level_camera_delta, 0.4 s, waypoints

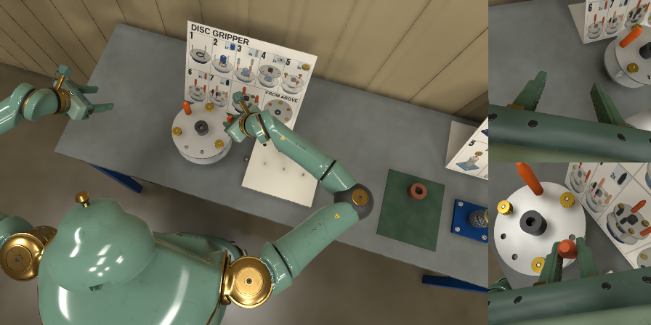R -34 969 413, -46 80 40, 67 1 75, 21. L -414 898 457, 47 76 45, 69 1 -73, 66. Base. Camera 2007, 1 96 28, 100 -1 0

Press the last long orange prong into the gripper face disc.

R478513521501500499491 L500500501 B500500500
